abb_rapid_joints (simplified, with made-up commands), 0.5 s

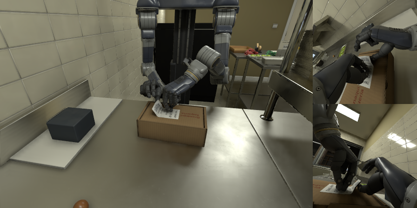R joints -17 -6 -7 87 -136 -36 152, 541 -90 126, 94 16 -30, 34 -28 90, 43, tips 15 16 125, 24 74 125, 6 74 125, -10 41 66, -21 39 59. L joints -3 34 -18 82 36 -76 -33, 539 -25 92, 8 -12 -99, -53 84 -15, 0, tips 16 -46 122, 23 -53 125, 5 -46 123, -10 -44 54, -23 -43 49. Torso joints 691. Base. Camera 1100 17 404, -87 -15 -46, -17 99 0
T_ROB_R: MoveAbsJ [-16.8,-5.7,-6.9,87.5,-135.9,-36.5,152.1], v10, fine, tool0;
T_ROB_R: g_MoveTo 43.0;
T_ROB_R: Set_thumb [15.4,16.1,124.9];
T_ROB_R: Set_index [24.0,74.1,125.0];
T_ROB_R: Set_middle [6.4,74.1,125.5];
T_ROB_R: Set_ring [-10.1,40.6,66.3];
T_ROB_R: Set_little [-21.1,39.4,59.1];
T_ROB_L: MoveAbsJ [-2.9,33.6,-18.2,82.3,35.6,-75.7,-32.9], v10, fine, tool0;
T_ROB_L: g_MoveTo 0.0;
T_ROB_L: Set_thumb [16.1,-46.1,122.0];
T_ROB_L: Set_index [23.4,-53.4,124.9];
T_ROB_L: Set_middle [4.8,-46.5,123.1];
T_ROB_L: Set_ring [-10.3,-43.8,53.9];
T_ROB_L: Set_little [-22.7,-43.2,49.3];
Set_torso [690.8];
Set_base [0.0,0.0,0.0];

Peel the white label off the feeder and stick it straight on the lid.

T_ROB_R: MoveAbsJ [-16.3,-6.7,-4.9,88.3,-138.9,-35.0,155.5], v30, fine, tool0;
T_ROB_R: g_MoveTo 29.9;
T_ROB_R: Set_thumb [14.3,19.7,124.5];
T_ROB_R: Set_index [24.0,74.2,125.0];
T_ROB_R: Set_middle [6.4,74.1,125.4];
T_ROB_R: Set_ring [-10.1,40.7,66.0];
T_ROB_R: Set_little [-20.8,39.4,59.1];
T_ROB_L: MoveAbsJ [-3.1,33.6,-18.3,81.9,35.5,-75.6,-32.9], v10, fine, tool0;
T_ROB_L: Set_thumb [15.4,-44.8,122.0];
T_ROB_L: Set_index [24.1,-54.0,125.1];
T_ROB_L: Set_middle [4.7,-49.7,124.6];
T_ROB_L: Set_ring [-10.3,-41.7,59.1];
T_ROB_L: Set_little [-21.7,-40.9,53.3];
Set_base [0.0,-0.1,0.0];
